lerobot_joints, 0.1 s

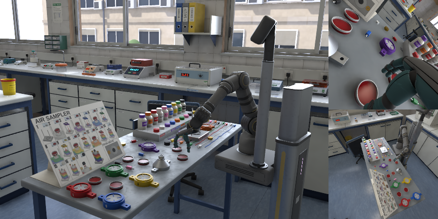R joints -55 18 28 106 -51 65 110, 238 388 58, 0 0 -100, 100 -5 0, 69, tips 13 -1 105, 18 80 105, 3 80 105. Torso joints 437. Base. Camera -647 1543 606, 64 -73 -24, -75 -66 1
{"j1.pos": -54.9, "j2.pos": 17.7, "j3.pos": 27.7, "j4.pos": 105.7, "j5.pos": -50.9, "j6.pos": 65.1, "j7.pos": 109.7, "grip.pos": 86, "thumb_x.pos": 12.6, "thumb_y.pos": -1.4, "thumb_z.pos": 104.6, "index_x.pos": 17.7, "index_y.pos": 80.4, "index_z.pos": 105.3, "middle_x.pos": 3.5, "middle_y.pos": 80.0, "middle_z.pos": 105.2, "t1.pos": 437.4, "forward.pos": 0.0, "left.pos": 0.0, "turn_left.pos": 0.0}

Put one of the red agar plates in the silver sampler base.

{"j1.pos": -55.1, "j2.pos": 18.2, "j3.pos": 27.5, "j4.pos": 106.6, "j5.pos": -51.6, "j6.pos": 64.4, "j7.pos": 110.9, "grip.pos": 85, "thumb_x.pos": 12.7, "thumb_y.pos": -1.6, "thumb_z.pos": 104.1, "index_x.pos": 17.7, "index_y.pos": 79.6, "index_z.pos": 105.1, "middle_x.pos": 3.5, "middle_y.pos": 80.2, "middle_z.pos": 105.2, "t1.pos": 437.3, "forward.pos": 0.0, "left.pos": 0.0, "turn_left.pos": 0.0}
